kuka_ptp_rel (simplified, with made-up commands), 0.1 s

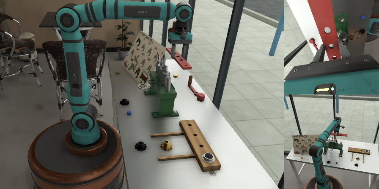R joints 11 -8 97 0 91 -105, 565 -102 327, 0 0 -100, -100 -6 0, 44. Base. Camera 156 -1301 810, 16 85 -50, 99 -16 5

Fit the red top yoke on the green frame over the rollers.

PTP_REL {A1 -1.33, A2 -1.08, A3 0.25, A4 0.01, A5 0.85, A6 1.94}
GRIP(31.9)
